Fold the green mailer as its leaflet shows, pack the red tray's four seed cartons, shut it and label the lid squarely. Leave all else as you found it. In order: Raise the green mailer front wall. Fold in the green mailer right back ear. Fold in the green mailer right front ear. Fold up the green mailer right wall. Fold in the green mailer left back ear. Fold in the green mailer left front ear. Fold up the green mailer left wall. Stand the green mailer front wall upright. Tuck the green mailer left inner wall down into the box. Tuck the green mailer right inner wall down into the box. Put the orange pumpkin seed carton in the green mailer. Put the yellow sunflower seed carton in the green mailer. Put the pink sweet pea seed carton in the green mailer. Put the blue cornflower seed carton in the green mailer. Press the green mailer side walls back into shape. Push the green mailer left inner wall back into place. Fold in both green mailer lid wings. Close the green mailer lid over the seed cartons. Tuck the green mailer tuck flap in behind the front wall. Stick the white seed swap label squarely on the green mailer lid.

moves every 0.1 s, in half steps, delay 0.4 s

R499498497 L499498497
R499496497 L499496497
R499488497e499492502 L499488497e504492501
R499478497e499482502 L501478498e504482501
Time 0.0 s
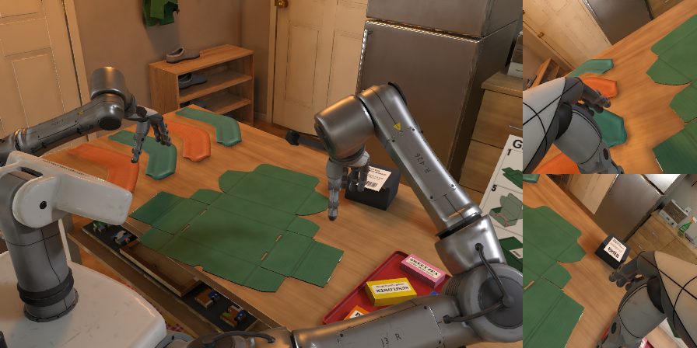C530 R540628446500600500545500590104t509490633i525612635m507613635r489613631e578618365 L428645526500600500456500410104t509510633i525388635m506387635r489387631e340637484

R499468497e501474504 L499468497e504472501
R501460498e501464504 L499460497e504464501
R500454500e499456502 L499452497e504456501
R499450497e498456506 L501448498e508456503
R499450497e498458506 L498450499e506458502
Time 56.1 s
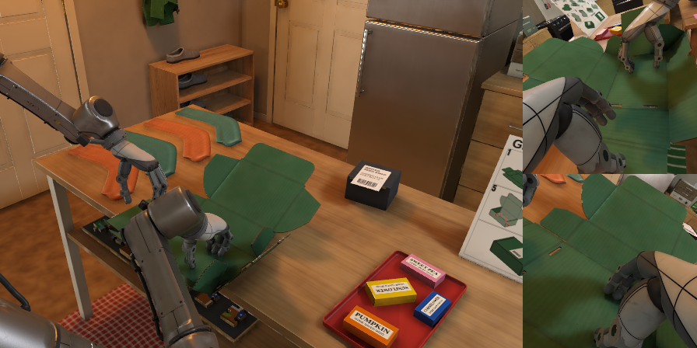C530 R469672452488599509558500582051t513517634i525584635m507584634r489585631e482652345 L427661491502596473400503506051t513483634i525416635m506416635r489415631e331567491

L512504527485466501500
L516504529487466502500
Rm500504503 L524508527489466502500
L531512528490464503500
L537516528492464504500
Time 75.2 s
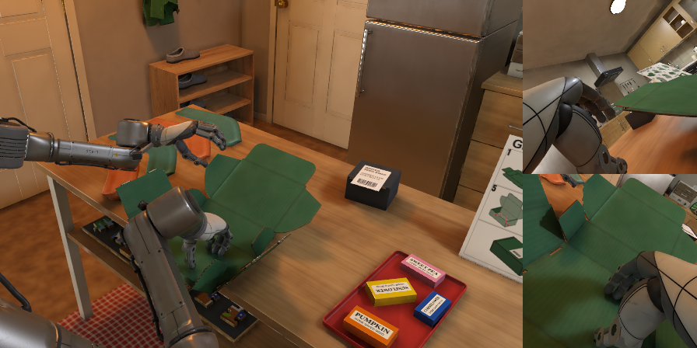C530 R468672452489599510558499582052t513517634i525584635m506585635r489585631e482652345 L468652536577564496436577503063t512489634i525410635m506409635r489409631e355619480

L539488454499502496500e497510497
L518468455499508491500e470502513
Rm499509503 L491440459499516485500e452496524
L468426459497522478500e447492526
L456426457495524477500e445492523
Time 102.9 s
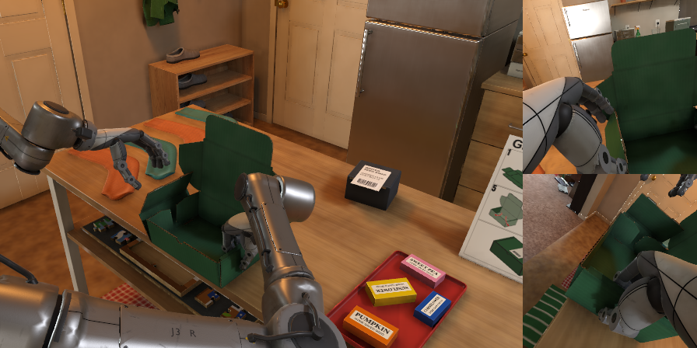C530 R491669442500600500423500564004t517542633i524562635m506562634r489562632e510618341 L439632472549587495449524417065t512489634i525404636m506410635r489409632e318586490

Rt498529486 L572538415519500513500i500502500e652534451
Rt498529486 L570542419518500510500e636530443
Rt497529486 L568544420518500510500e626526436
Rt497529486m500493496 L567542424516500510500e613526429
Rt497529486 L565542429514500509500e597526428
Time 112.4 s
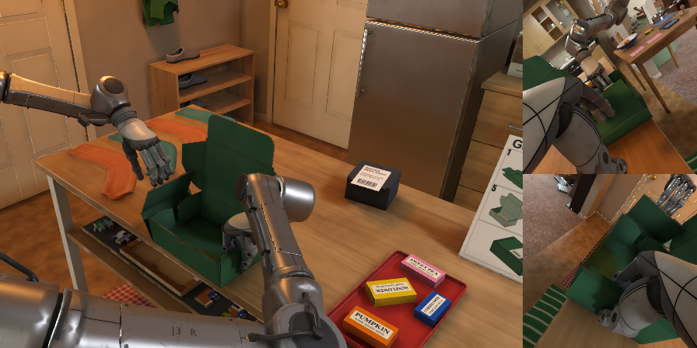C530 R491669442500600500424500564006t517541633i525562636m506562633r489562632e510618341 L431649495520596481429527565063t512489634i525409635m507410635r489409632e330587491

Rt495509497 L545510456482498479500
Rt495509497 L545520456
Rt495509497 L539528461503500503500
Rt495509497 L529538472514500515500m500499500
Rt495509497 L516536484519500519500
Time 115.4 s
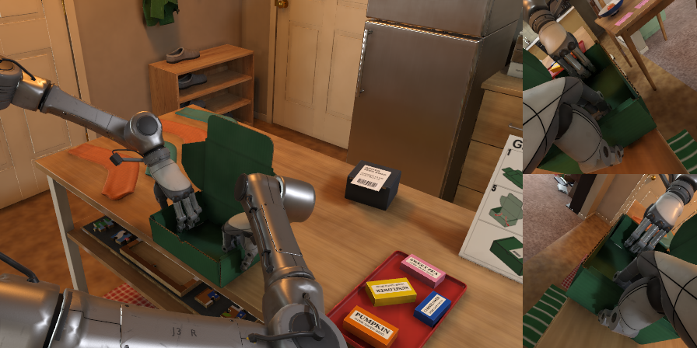C530 R491669442500600500424500564005t517541633i525562636m506562633r489562632e510618341 L449668478502600499425502566035t515471633i525422635m506418635r489417631e353586490

Rt495509497 L498498499t500494499i499507499m500504500
R498498499t495509497m500499500 Lt500494499i499507499r500501500
Rt495509497 Lt500494499i499508499m500503500
Rt495509497 L499498497t500492498i499508498m500503499r500501500
Rt495509497 Lt500491497i500508498m500504499r500501500
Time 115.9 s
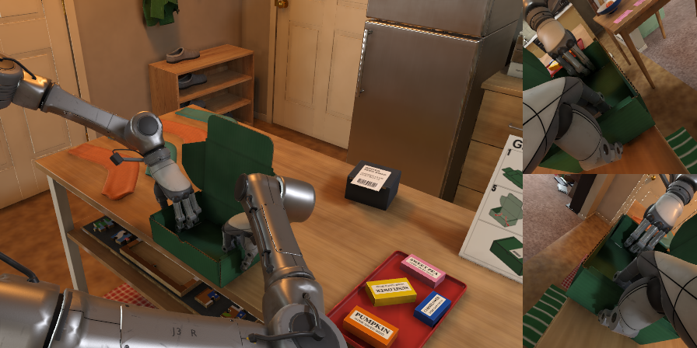C530 R491669442500600500424500564005t517541633i525562636m506562633r489562632e510618341 L449669479501600499425501567029t516468633i525425635m506421635r489418631e353585490

Rt495509497 Lt500490497i499509498m500504499r500502500
Rt495509497m500498499 L498498499t500489497i499509498
Rt495509497 L497498503t500488496i499510498r500502500
Rt495509497r500499500 L496498505501500503500t500486496i499511497m500503500r500502500
Rt495509497 Lt500486495i499512496r500502500
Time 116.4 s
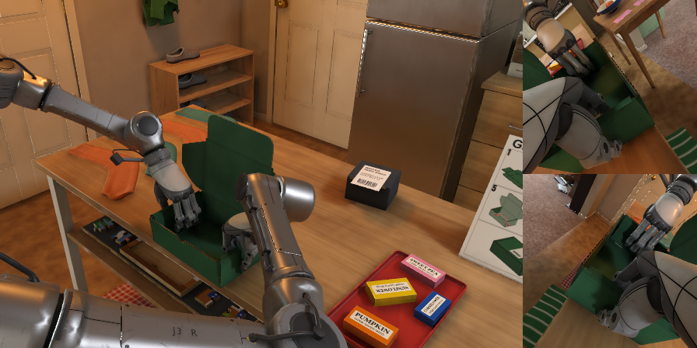C530 R491668442500600500424500565006t517541633i525562636m506563634r489562632e510618341 L449669479501600500425501566020t516464633i525428635m506427634r489419631e353585490

Rt495509497 Lt500485495i499514496m500504499r500502500
Rt495509497 Lt500484494i499514496m500505498r500502500
Rt495509497 Lt500483494i498514496r500502500
Rt495509497 L496498499t501482493i498515496r500502500
Rt495509497 Lt501481493m500504499r500503500
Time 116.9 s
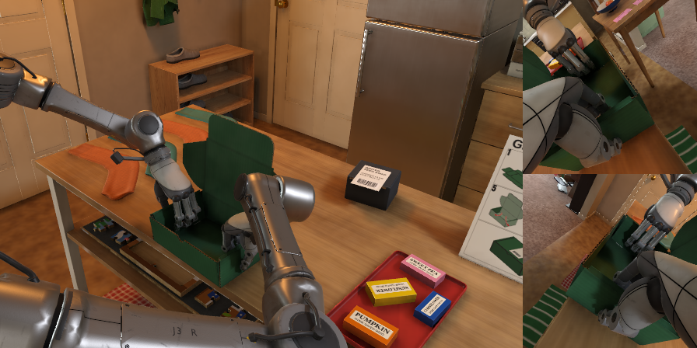C530 R490668442500600500424500565005t517541633i525562636m506563634r489562632e510618341 L449669479500600500425500566018t517462632i525429635m506428634r489422631e354585490

Rt495509497 Lt501481492i499515495m500505499
Rt495509497 Lt501480492i498516495r500503500
Rt495509497 Lt501479491i498516495m500505499r500503500
Rt495509497 Lt501478491i498516495
Rt495509497 L499498497t501477490i498515495m499504499r500503499
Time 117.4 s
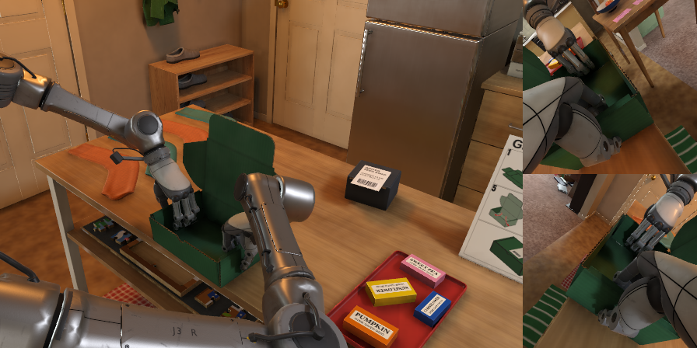C530 R491668442500600500424500565005t517541633i525562636m506562634r489562632e510618341 L448669480500600500425500566013t517460632i525431635m507430633r489426631e353585490

Rt495510497i500495498m500499500r500497499 Lt500478490i498514495m499504499r500503499
Rt495510496 Lt500477490i498516494m500505499
Rt497507498i500497499m500499500r500498499 Lt500476489i498517494r500502500
Rt499503499i499499500m500500499r499500500 Lt501474488i497518493m500506498r500502500
Rt500501500i499501500m500501500r500501500 Lt501473488i497519493
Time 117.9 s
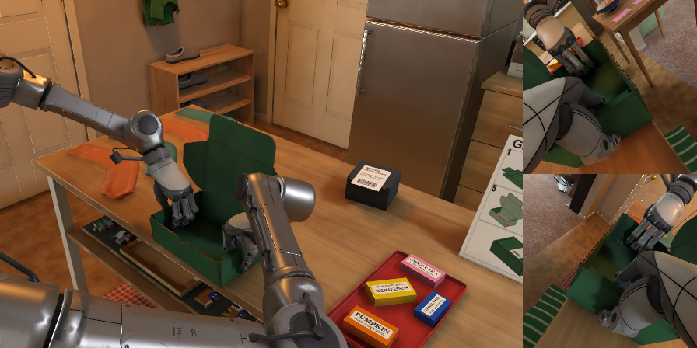C530 R491668442500600500424500565006t517540634i525561635m506562633r489562632e510618341 L448669480500600500425500566004t518456631i525436634m506434633r489430630e353585490

Rt500499500r500502500 Lt501473487m499507497r500502500
Ri500501500m500502500 Lt500473486i497519492
Ri500501500m500502500r500502500 Lt500473487r500502500
Rt500498499i500504500m500504500r500504500 L499498497t500473487
Rt499494500i500509500m500507501r500508500 Lt500473487r500502500
R499498497t498488499i500511500m500511501r500512500 Lt500473487
Rt498487500i500512500m500513501r500513500 Lt500474487
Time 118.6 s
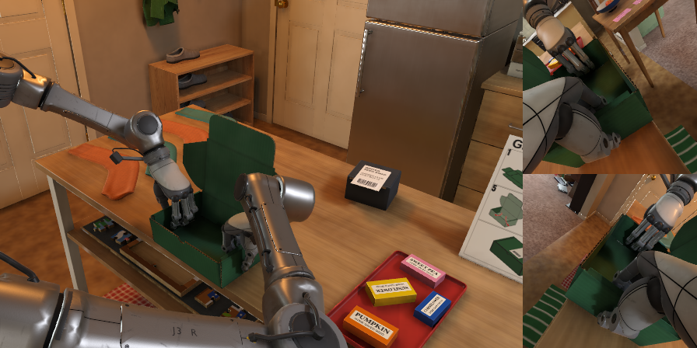C530 R491668442500600500424500564009t516537634i524562635m506563633r489562632e510618341 L448669480500600500425500566003t518456632i526436635m506435634r489434630e353585490

Rt498488500i500511500m500513501r500511500 Lt499474487r500502500
Rt498490501i500511500m500513501r500511500 Lt499474487
Rt498490500i500511500m500512500r500511500 Lt499474487r500503499
Rt499491500i500510500m500509500r500510500 Lt499474487
Lt498474487
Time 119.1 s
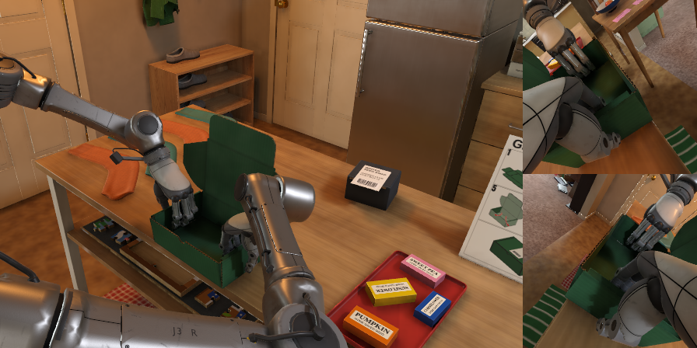C530 R491668442500600500424500564032t515527633i524574635m506575634r489575632e510618341 L448669480500600500425500567003t518456632i524436635m506435634r489435630e353585490

Rm500501500 Lt498474487
Rm500499500 Lt498474487
Lt498474487
Lt498474487
Lt497474487
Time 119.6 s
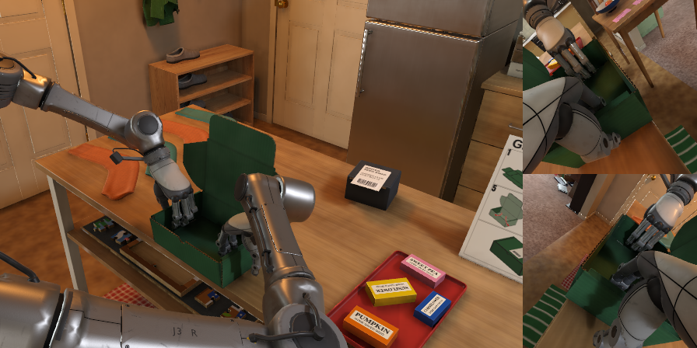C530 R491668442500600500424500564062t512512634i524590635m507592635r489591632e510618341 L448669480500600500425500567003t518456632i524436635m506435633r489435630e353585490

R499494497 Lt497474487
R499470497 Lt497474487
R498442499 Lt497474487
R498426499 Lt496474487
R497426497500504500500 Lt496474487
R491430495505514504500 Lt496474487
R484440492508526507500 Lt496474487
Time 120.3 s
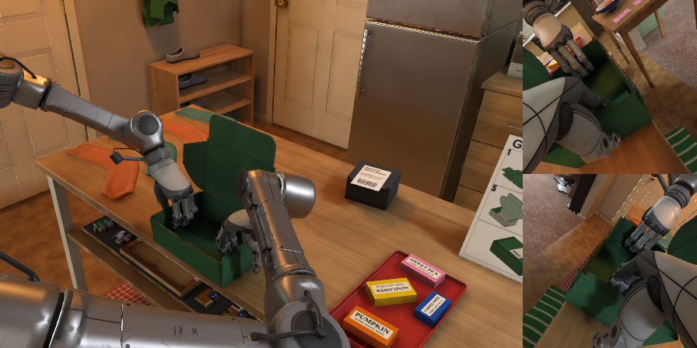C530 R491665442500600500424500565064t512511634i524591635m507591635r489591632e510617341 L448669480500600500425500567003t518456632i524436635m506435633r489435630e353585490

R480456491510532508500 Lt495474487m500508497
R478466490510534508500 Lt495475487
R476472490512534508500 Lt495475487
R475474492512534508500 Lt495474487
R472478495513534506500 Lt495474487
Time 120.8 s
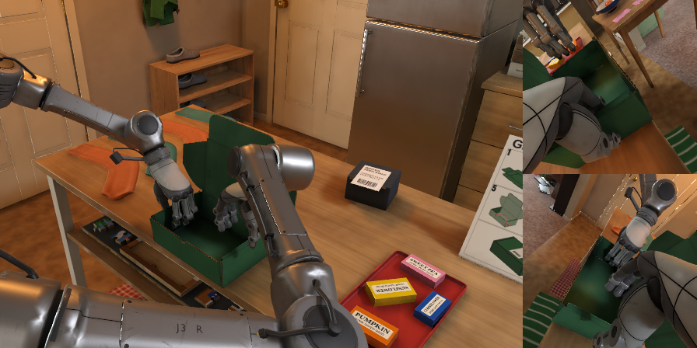C530 R488647441498600505433495574064t512511634i524591635m507591635r489591632e513611337 L448669480500600500425500567003t518456632i524436635m506435633r489435630e353585490

R469482498511534506500 Lt494474487
R463484502511534504500 Lt494474487
R460486505511534504500 Lt494474487
R455490508512534502500 Lt494475487
R449494512513534500500 Lt493475487m500507496
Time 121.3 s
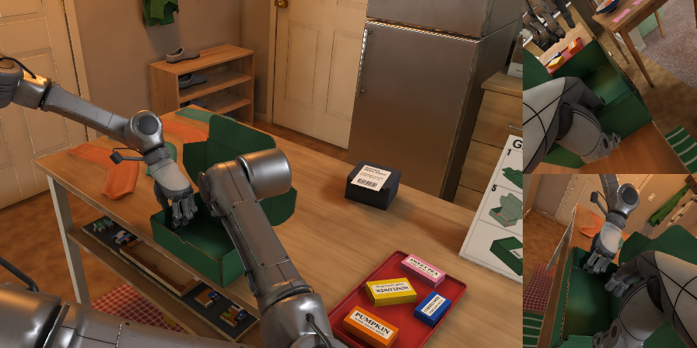C530 R482640440495599516460483590064t512511634i524591635m507591635r489591632e513615327 L448669480500600500425500567003t518456632i524436635m506436634r489436630e353585490

R446498515511536499500 Lt493475487
R445502517511536499500 Lt493474487m500508496
R443500518511534498500 Lt493474488
R442502520511534498500 Lt493474488
R442502520510536497500 Lt493474488
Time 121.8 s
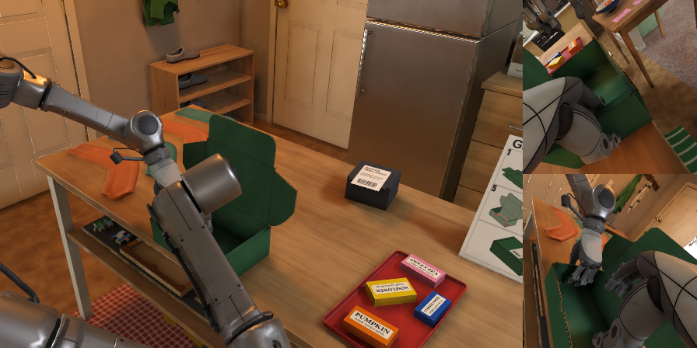C530 R471637443499596527490473596064t512511634i524591635m507591635r489591632e506629329 L448669480500600500425500567003t518456632i524437635m506436633r489436630e353585490

R442506522509536499500 Lt492474488
R440510526507536498500 Lt492474487
R440518528505536498500e421530568 Lt492474487
R440524534505536498500e420522567 Lt492474487
R440532539503536497500e416518566 Lt492474487
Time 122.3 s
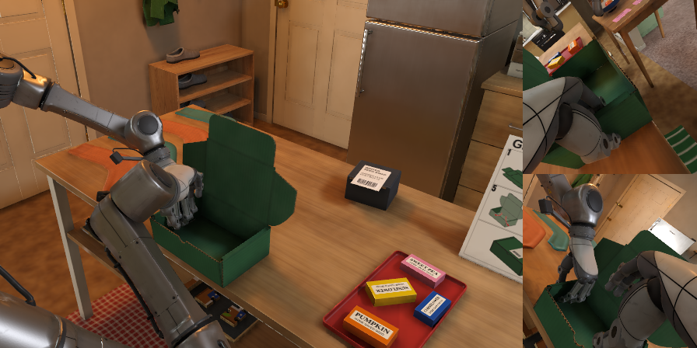C530 R458637449509593536521463590064t512511634i524591635m507591635r489591632e489646343 L448669480500600500425500567003t518456632i524437635m506436633r489436630e353585490

R439538540501536496500e412512565 Lt492474488i498519493
R439540542501534496500e413506561 Lt492474488
R446544539501524498500e430504544 Lt492474487
R460546531500514500500e454504524 Lt492473487
R480530514 Lt492473487
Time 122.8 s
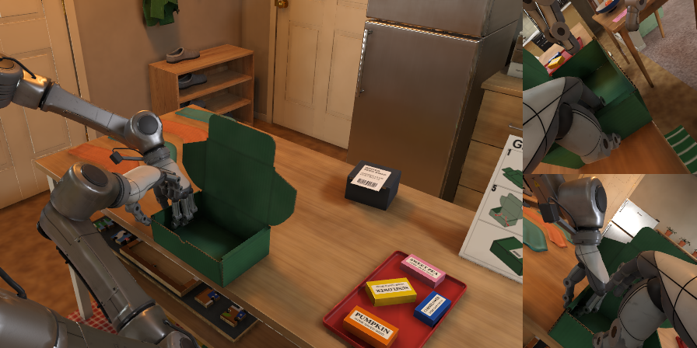C530 R443643458522591535549459576064t512511634i524591635m507591635r489591632e468654360 L448669480500600500425500567003t518456632i524437635m506436633r489436630e353585490

R493510502 Lt492473487
Lt492473487m500508496
Lt492473487
Lt492473487
Lt492473487
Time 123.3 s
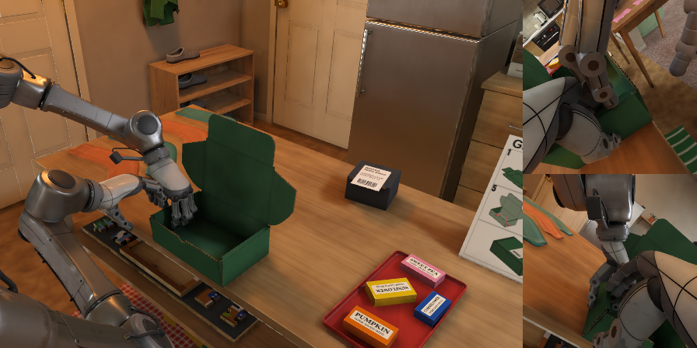C530 R433653466528591531561458567064t512511634i524591635m507591635r489591632e452655369 L448669480500600500425500566003t518457632i524437635m506436633r489436630e353585490

Lt492473487
R501498496 Lt492473487
Lt492473487
R501498496 Lt492473487
Lt492473487
Lt492473487
R501506496 Lt491479491i499515494m500506497r500501500
R499520496501498498500 Lt492484493i499512495m500505498
R499528496501496498500 Lt493487495i499510496m500504498r500500501
R499524496 Lt493489496i499508497m500503499
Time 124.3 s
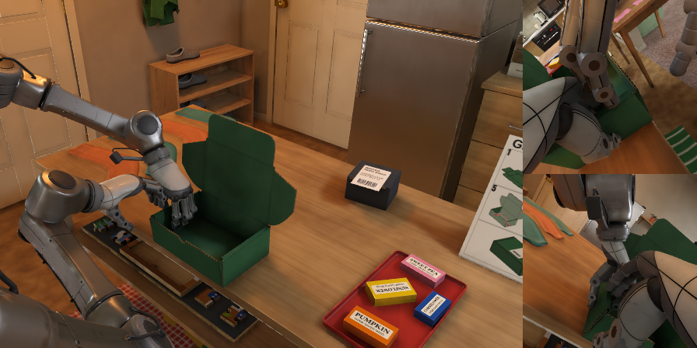C530 R433653466528591532560458568064t512511634i524591635m507591635r489591632e452655369 L448669480500600500425500566003t518457632i524437635m507436633r489436630e353585490

R499518496 Lt494490497
R501518498 Lt494491497i499507498m500502500r500501500
R503520499m500498501 Lt495491497i499506498m499501500
Rm500496502 Lt495491497
Lt495492497i499506498r500502500
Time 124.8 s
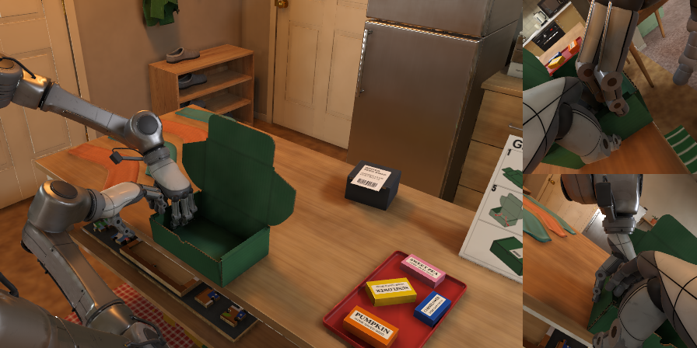C530 R433658465528590533559457568064t512511634i524591635m506592635r489591632e452657367 L448669480500600500425500566005t517458633i526437635m507436633r489436631e353585490

R504514501496500505500m500494502 Lt495492497
Rm501494503 Lt495492497
Rm501493503 Lt496483493i498510496m500504498r500503499
Rm501493503 Lt498472487i497516493m500507496r500505498
Rm500492502 Lt499469485i497518492m500508496
Lt499470486
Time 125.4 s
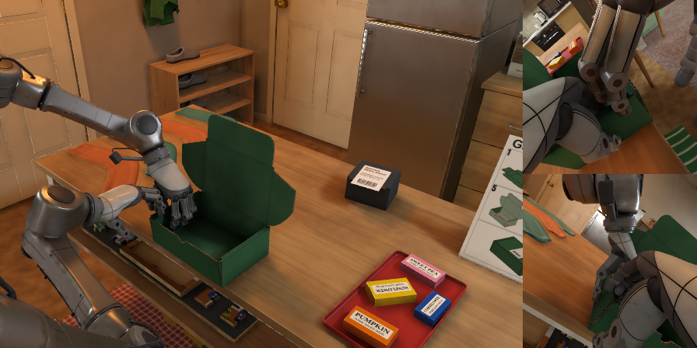C530 R433659465530589534558455568065t512511634i524591635m506594634r489591632e452658366 L448669480500600500425500566005t517458633i526437635m506436634r489436632e354585490

Rm500492502 Lt499470485
Rm501491502 Lt498470485
Lt498470485
Lt498470485
Rm500491501 Lt498470485
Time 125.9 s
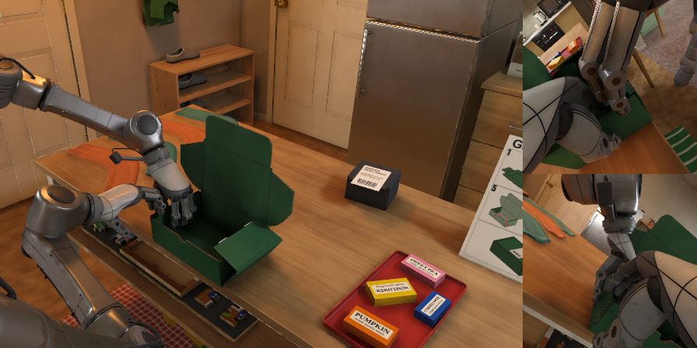C530 R433659465530589534558454567065t512511634i524591635m506593635r489591632e452658366 L448669480500600500425500566003t517457633i527438635m507437633r489437631e354585490

R504510501m500490501 Lt496477490i496514495m500505498r500504499
R504496499 Lt495482493i496511496m500504499r500503499
R504492499 Lt495485494i497510497m500503499
R503498497m500492499 Lt494488495i498509497m500502499r500503499
R502506494 Lt494490496i499508497r500502499
R500514494m500495498e506500496 Lt494491497
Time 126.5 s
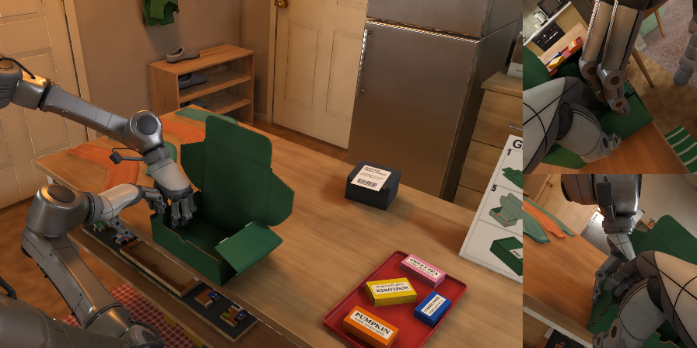C530 R433658465530589534558455568064t512511634i524591635m506591636r489591632e452657366 L448669480500600500425500566004t517457633i526437635m507437634r489437631e354585490

R499520496 Lt494491497i499507497m500501499
R501526496m499494499 Lt495491497i499506498
R503526499 Lt495491497r500501500
Rm499491500 Lt495492497
Rm499489501 Lt495492497
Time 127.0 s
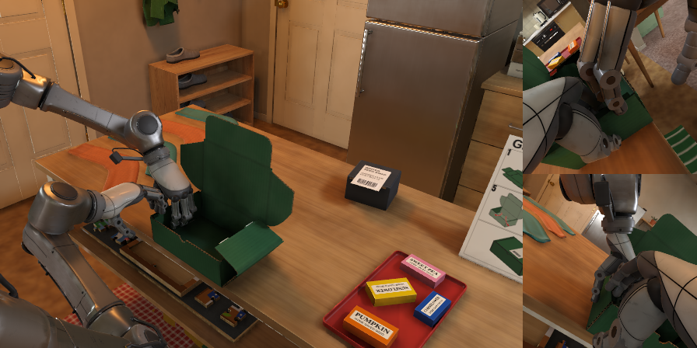C530 R433658465528590533559456568063t512511634i524591635m507590636r489591632e453657366 L448669480500600500425500567005t517458633i525437635m507436634r489437631e354585490

Lt495492497m499501500r500502499
Rm500488501 Lt495493497
Rm500488502 Lt495493498
Rm500487502 Lt495489496i499508497m500503499
Lt497478491i498514495m500506498r500503499
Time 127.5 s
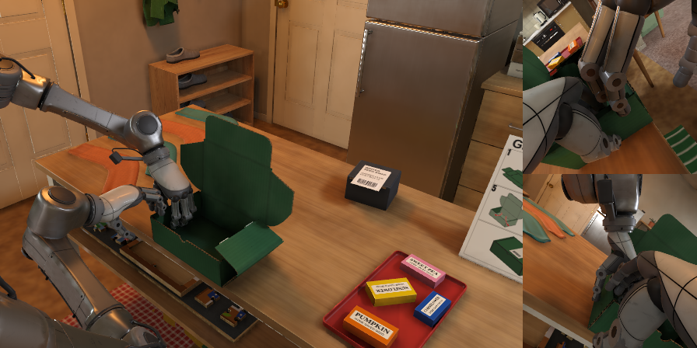C530 R433659465530589535558454567065t512511634i524591635m506593634r489591632e453657365 L448669480500600500425500567006t517458633i525436636m507436634r489436632e354585490

Rm500487501 Lt499469485i497519492m500508496r500505498
Lt499469485
Rm500486501 Lt499470485
Lt499470485
Lt498470485
Rm499486501 Lt498470485
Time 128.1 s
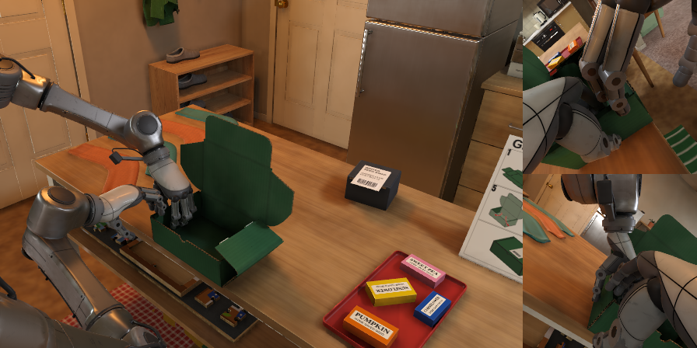C530 R433659465530589535558454567065t512511634i524591635m507593635r489591632e453657365 L448669480500600500425500566003t517457633i527437635m507437633r489437631e354585490

Lt498470485
Rm499485500 Lt497474487i496517493m500507497r500504499
R505524498 Lt496481492i496513495m500504498r500503499
Rm500485500 Lt495486494i497510496m500503499r501502499
R505526498 Lt494489496i498509497m499502499
Rm500484500 Lt494491497i499508498
R504528499 Lt495493498i499507498m500501500r500501500
Lt495493498i499506498
Rm499483499 Lt496494498i499505498
Lt496494498m499500500
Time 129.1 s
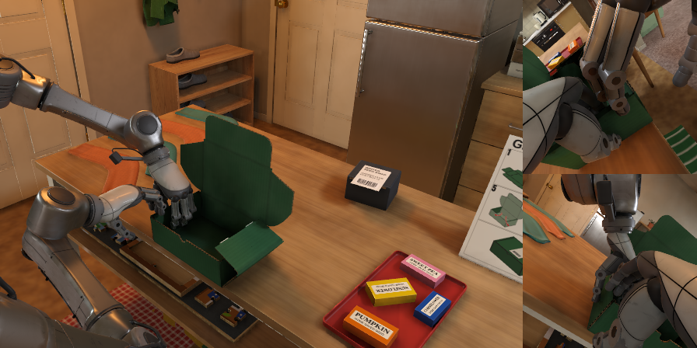C530 R433659465530588535558453567065t512511634i524591635m506593636r489591632e453658365 L448669480500600500425500567005t517458633i525437635m507436634r489436631e354585490

R505520498 Lt496495498
R506490494m500482499 Lt496495498i499505498
R513454487491498507500e511488512 Lt497495499
R529432470496488507500e539484499 Lt497496499i499504499m501500500
R550426454499478504500m500506500e568484475 Lt497495499
R568434445499472502500m500513501e587486452 Lt497495498
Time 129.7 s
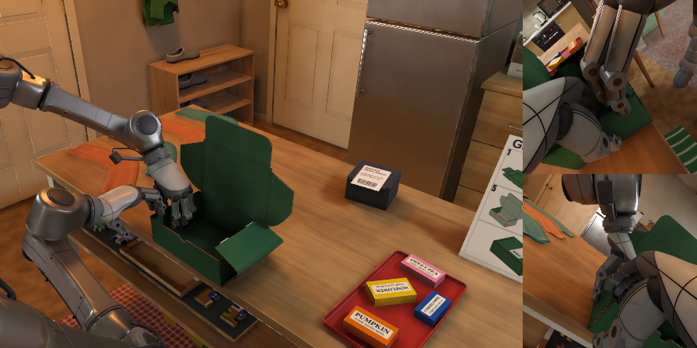C530 R433659465530588535557453567065t512511634i524591635m506593635r489591632e453658365 L448669479500600500425500567006t517459634i525437636m506436634r489436632e354585490

R576440444500468500500m500513501e596480436 Lt497494498
R579446443500466500500m500508500e601474423 Lt497494498
R579450443500464500500 Lt497494498
R577460442500464500500 Lt497494498
R576470444502464501500 Lt497495498
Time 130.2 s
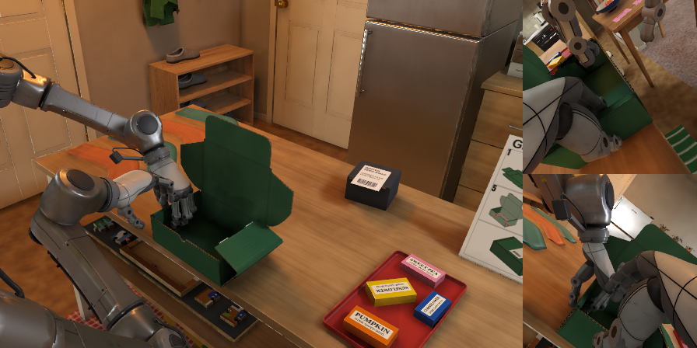C530 R443644457523590536549457576059t512511634i524591635m506583635r489591632e466655361 L448669480500600500425500567007t517459634i525437636m507435634r489436632e353585490

R573482447504464501500 Lt497495498
R570490450506464500500 Lt497494498
R568498451506464500500 Lt497494498
R567502453506464502500e556416380 Lt497494498
R567504453506464502500e553398389 Lt497494498
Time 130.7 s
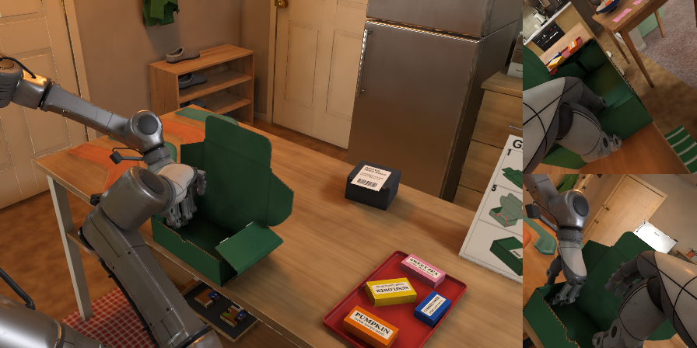C530 R463633443510590542521457588063t512511634i524591635m506590635r489591632e491646336 L448669480500600500425500566006t517459634i525437636m507435634r489436632e353585490

R566506455506464502500 Lt497494498
R564510461504466501500 Lt497494498
R562512468503466503500 Lt497494498
R557516477501470503500 Lt497494498
R554516485502478501500e521412507 Lt497494498
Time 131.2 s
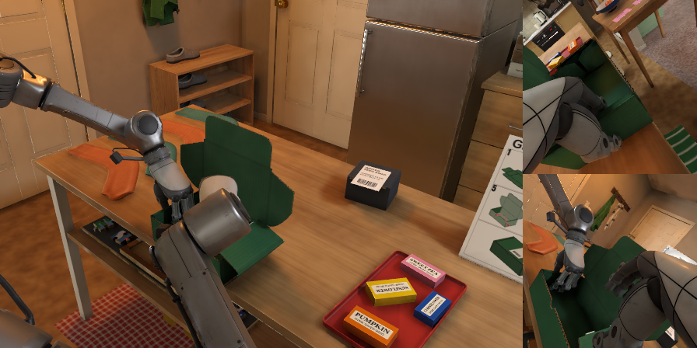C530 R478632432497589546494454588063t512511634i524591635m506591635r489591632e507626304 L448669480500600500425500566006t517459634i525437636m507435634r489436632e353585490

R544518490500478500500e504496512 Lt497494498
R541526493499472502500 Lt497494498
R543536498497466501500 Lt497494498
R541540504496464499500 Lt497494498
R534542512493464496500 Lt497494498
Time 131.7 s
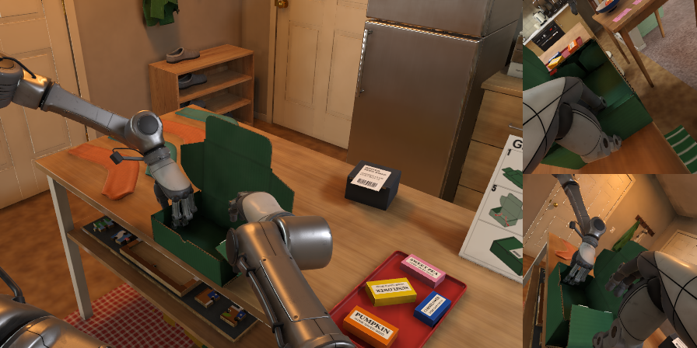C530 R494635423482587546467450580063t512511634i524591635m506591635r489591632e516593293 L448669480500600500425500566006t517459634i525437636m507435634r489436632e353585490

R521538520487470489500 Lt497494498
R507532530479476482500 Lt497494498
R496526535476480477500 Lt497494498
R491522533476482477500 Lt497494498
R493514521484490484500 Lt497494498
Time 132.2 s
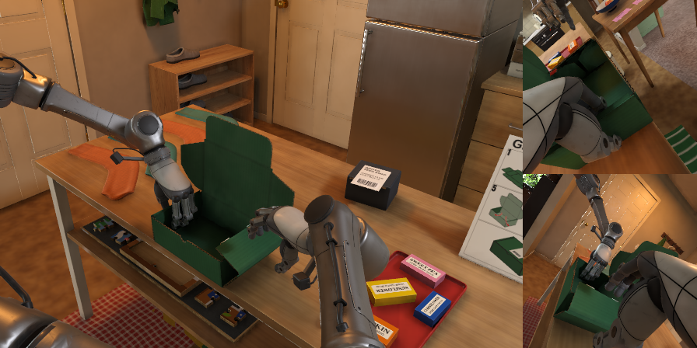C530 R505644423470587539445451568063t512511634i524591635m506591635r489591632e515607304 L448669479500600500425500567006t517459634i525437636m507435634r489436632e353585490

Lt497494498
Lt497494498
Lt497494498
R498498499 Lt497494498
Lt497494498
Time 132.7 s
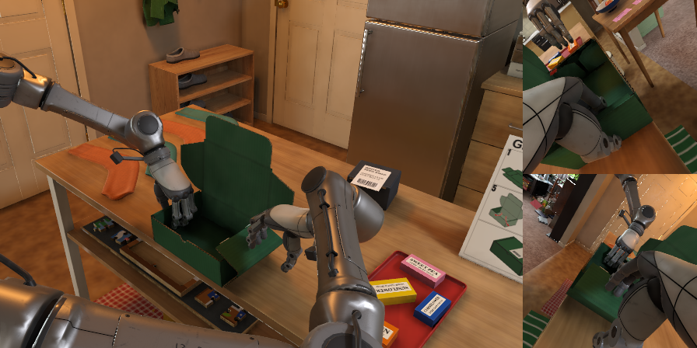C530 R506652430480596518427473563063t512511634i524591635m506591635r489591632e517605322 L448669480500600500425500567006t517459633i525437636m507435634r489436632e353585490

R496498501 Lt497494498
R496498501 Lt497494498
R496498501 Lt497494498
Lt497494498
Lt497494498
Lt497494498
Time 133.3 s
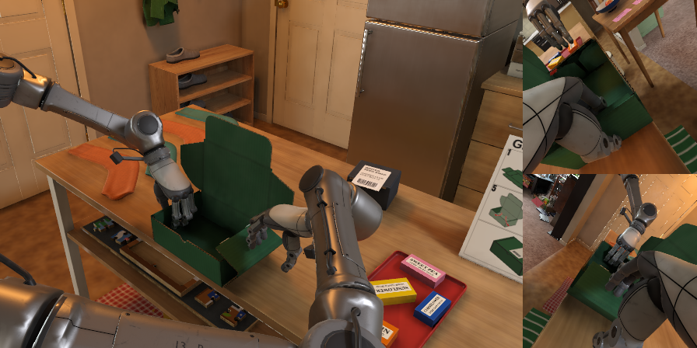C530 R506652430480597517427474563063t512511634i524591635m506591635r489591632e517605323 L448669480500600500425500566006t517459633i525437636m507435634r489436632e353585490

R496502501504500506500 Lt497494498
R487508506514500515500 Lt497494498
R482514511519500524500e486542504 Lt497494498
R479516512522500527500 Lt497494498r499500500
R479516512522500527500 Lt497494498
R479516512524500527500 Lt497494498
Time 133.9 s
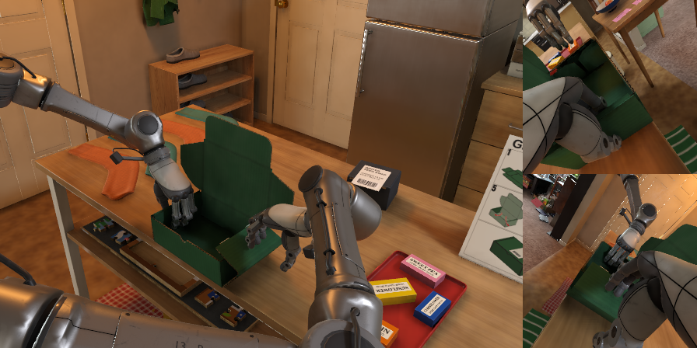C530 R505652430479596519427472563063t512511634i524591635m506591635r489591632e517605323 L448669480500600500425500567006t517459633i525437636m507435634r489436632e353585490

R473512516519500524500 Lt497494498
R464506526512500515500 Lt497494498
R457502534500500500500 Lt497494498
R454500535488500485500e508478532 Lt497494498
R457502534481500476500e515458535 Lt497494498
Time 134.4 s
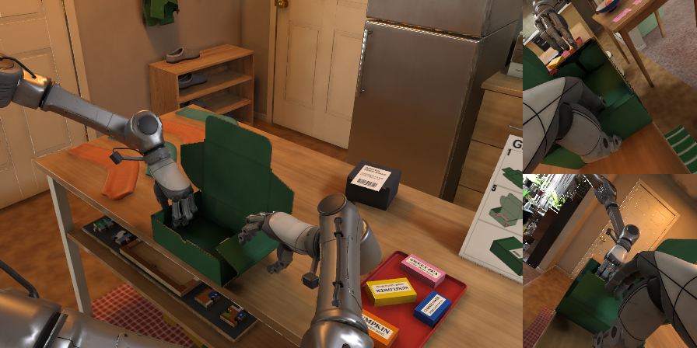C530 R500656434458583536437444554063t512511634i524591635m506591635r489591632e512619323 L448669480500600500425500566006t517459633i525437636m507435634r488436632e353585490

R460508531478500473500 Lt497494498
R469508523483500477500 Lt497494498
R483502511492502487500 Lt497494498
Lt497494498
R499500497500500500500t500502500 Lt497494498r500502499
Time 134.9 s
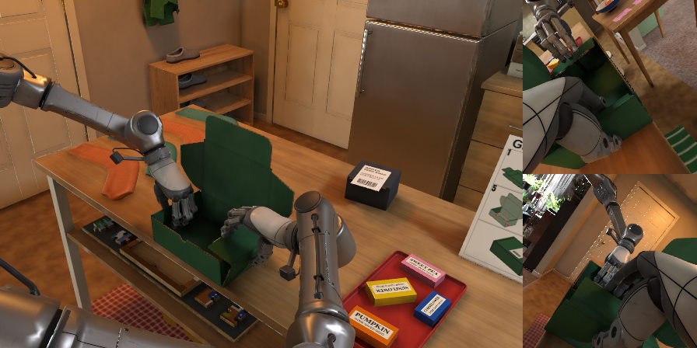C530 R490658443460585534436448556064t512510634i524591635m506591635r489591632e511619329 L448669480500600500425500566006t517459633i525437636m507435634r488436632e353585490

Lt497494498
R496498499 Lt497494498
Rt500502500 Lt497494498r500501500
Rt500503500 Lt497494498
Rt500502500i500499500m500499500r500499500 Lt497494498
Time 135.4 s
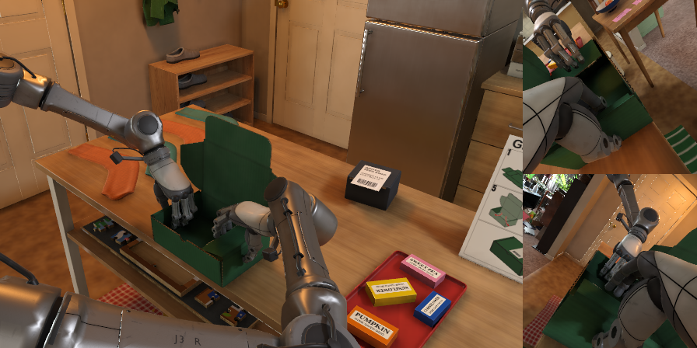C530 R486659446470592526431460560065t512510634i524591635m506591635r489591632e513614333 L448669480500600500425500566006t517459634i525437636m507435634r488436632e353585490

R498500499497500497500t500501500i500495500m500495500r500495500 Lt497494498
R498504499494500494500 Lt497494498
R497508501489500488500i500495500m500495500r500495500 Lt497494498
R497512503487500483500i500495500m500495500r500495500 Lt497494498
R497514503485500482500i500495500r500495500 Lt497494498
R498514499487500483500i500495500m500496500r500494500 Lt497494498
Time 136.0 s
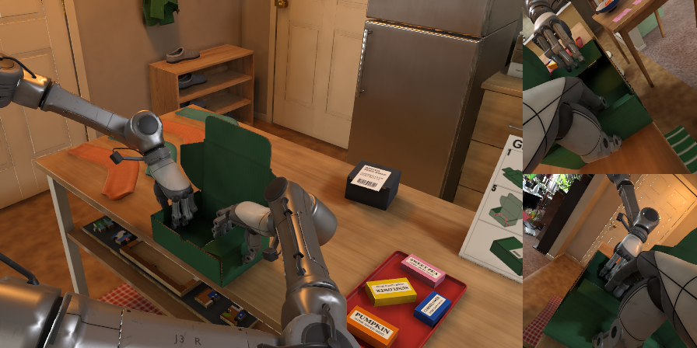C530 R486659445470592525431461560063t512510634i524590635m506589635r489590632e513614333 L448669480500600500425500567006t517459634i525437636m507435634r488437632e353585490

R501512498488500485500i500495500m500496500r500494500 Lt497494498
R501510496489500488500i501500500m500496500r500494500 Lt497494498
R501512496491500489500i500501500m500496500r500494500e500486517 Lt497494498
R503510497493500489500t501509500i500496499m500499500r500497500 Lt497494498
R503508497494500492500t501509500 Lt497494498
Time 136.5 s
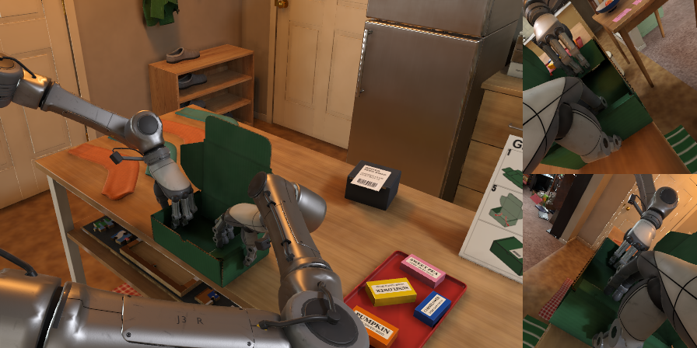C530 R486663446483597514426478564055t512511634i524582635m506582635r489582632e514609338 L448669480500600500425500567006t517459634i525437636m507435634r488437632e353585490

R503508497494500494500t501509500i500494500m500499500r500498499 Lt497494498
R504506495494500494500t500506500i500495500m500497500 Lt497494498
R504504493494500492500t500505500i500495500m500496500 Lt497494498
R504504493494500492500t500505499i500494499m500496499 Lt497494498
R506504494496500494500t500505499i500494499m500496499 Lt497494498
